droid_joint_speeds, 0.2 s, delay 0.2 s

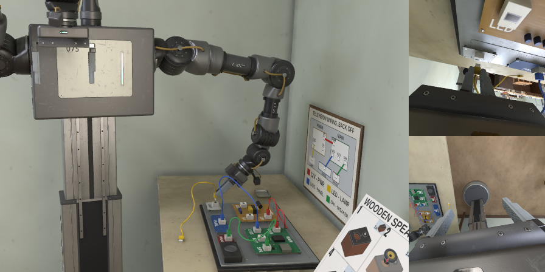R joints 151 14 -118 124 -46 43 -158, 373 -101 544, 0 0 -100, 0 -100 0, 110. L joints 26 86 -121 100 -6 30 -15, 6 457 80, -17 -68 -71, 97 -24 0, 15. Torso joints 923. Base. Camera 1480 -171 640, -91 35 -21, 35 94 2

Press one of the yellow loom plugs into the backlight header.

[0.00, -0.01, 0.00, -0.01, 0.00, 0.00, 0.00, 0.00, -0.08, -0.08, -0.02, -0.09, 0.15, -0.01, 0.02, 1.00, 0.000, 0.000, 0.000, 0.00]
